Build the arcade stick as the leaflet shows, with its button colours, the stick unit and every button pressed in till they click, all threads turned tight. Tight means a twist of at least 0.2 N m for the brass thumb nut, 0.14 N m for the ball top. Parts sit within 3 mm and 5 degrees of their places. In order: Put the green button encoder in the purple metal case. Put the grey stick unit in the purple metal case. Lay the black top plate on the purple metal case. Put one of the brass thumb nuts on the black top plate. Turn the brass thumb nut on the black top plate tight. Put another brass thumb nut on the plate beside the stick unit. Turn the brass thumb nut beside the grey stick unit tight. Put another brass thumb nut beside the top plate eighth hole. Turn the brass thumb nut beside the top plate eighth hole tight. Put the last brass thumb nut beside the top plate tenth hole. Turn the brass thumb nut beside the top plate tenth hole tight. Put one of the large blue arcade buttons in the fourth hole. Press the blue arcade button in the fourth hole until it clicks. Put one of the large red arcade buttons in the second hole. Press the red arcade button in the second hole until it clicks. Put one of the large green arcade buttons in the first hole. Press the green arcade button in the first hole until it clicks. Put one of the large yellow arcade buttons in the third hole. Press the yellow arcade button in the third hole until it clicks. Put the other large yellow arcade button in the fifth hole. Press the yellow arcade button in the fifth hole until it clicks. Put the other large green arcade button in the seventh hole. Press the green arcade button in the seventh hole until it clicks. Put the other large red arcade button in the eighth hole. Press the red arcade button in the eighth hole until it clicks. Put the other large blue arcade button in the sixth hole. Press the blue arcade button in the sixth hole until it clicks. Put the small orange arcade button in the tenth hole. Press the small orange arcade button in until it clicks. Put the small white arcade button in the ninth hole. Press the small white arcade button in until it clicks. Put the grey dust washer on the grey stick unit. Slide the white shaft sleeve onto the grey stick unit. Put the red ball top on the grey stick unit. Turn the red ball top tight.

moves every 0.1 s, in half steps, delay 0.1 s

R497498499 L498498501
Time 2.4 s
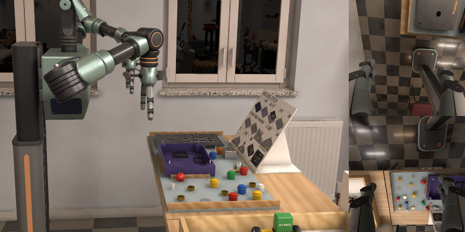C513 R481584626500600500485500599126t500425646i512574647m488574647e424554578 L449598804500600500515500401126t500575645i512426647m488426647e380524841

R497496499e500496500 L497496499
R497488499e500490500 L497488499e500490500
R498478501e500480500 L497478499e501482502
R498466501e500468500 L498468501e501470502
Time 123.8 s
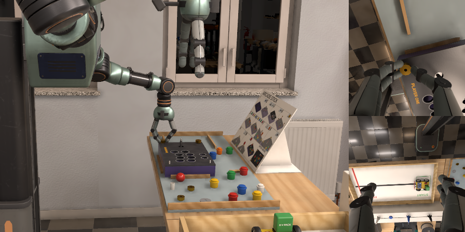C513 R511527481500600500488500599126t500425646i512574647m488574647e452497434 L491640736500600500596500472014t500515644i512485645m488484646e427558695

L496498497499624498500t500484493i500512496m500513495
L495498498500624500500t500482492i500514495m500515494
L496498500500620500500t500480490i500515494m500516493
L496498500500620500500t500480491m500516494
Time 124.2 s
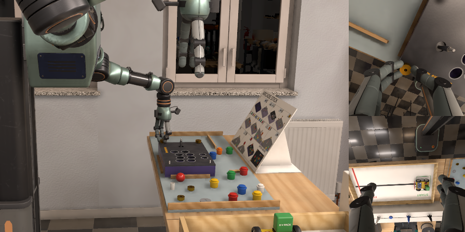C513 R510527481500600500488500599126t500425646i512574647m488574647e452497434 L491640735500600500541500409014t500516644i512485646m488484646e426558695

L496498500500622500500t500481491i500514494m500515494
L496498500500624500500t500482492i500513495
L496498502499622498500
L496498502499622498500m500514495
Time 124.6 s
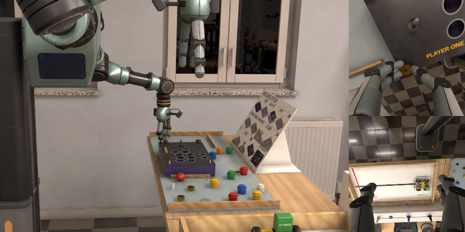C513 R510527481500600500488500599126t500425646i512574647m488574647e452497434 L491640735500600500459500409014t500516644i512485646m488485646e426558695

L496498502500620500500
L497498504500622500500
L497498504500622500500t500483493i500512496m500513495
L497498504500622500500
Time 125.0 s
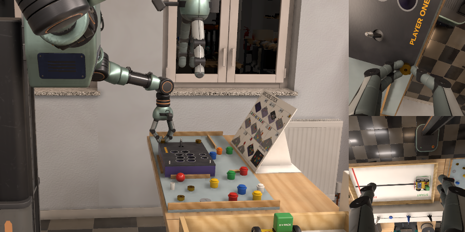C513 R510527481500600500488500599126t500425646i512574647m488574647e452497434 L490640736500600499404500472014t500516644i512485646m488485646e426557696

L499498503500622500500t500484493
L499498503500620500500t500485493m500512495
L499498503500620500500t500486494i500511496m500511496
L501498502500624500500i500510496
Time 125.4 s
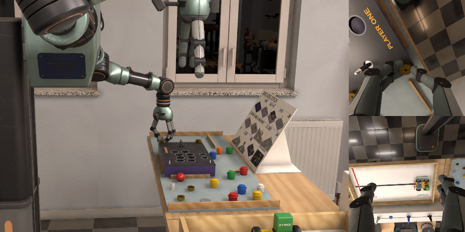C513 R510527481500600500488500599126t500425646i512574647m488574647e452497434 L490640736499600500415500553014t500516645i512485646m488484646e427558695

L501498502500624500500t500487494m500510496
L501498502499622498500
L500498500499622498500t500487495
L502498499500620500500t500486494i500511496m500512496
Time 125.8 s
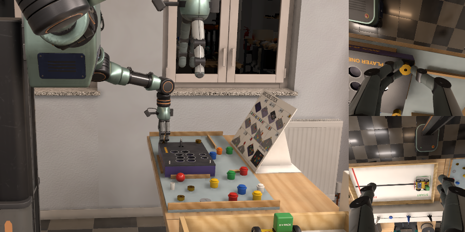C513 R510527481500600500488500599126t500425646i512574647m488574647e452497435 L490640736499600500486500599014t500516644i512485646m488484646e427558695

L502498499502622499500
L501498497500620500500
L499498498499588498500
L499500498500542500500t500487494
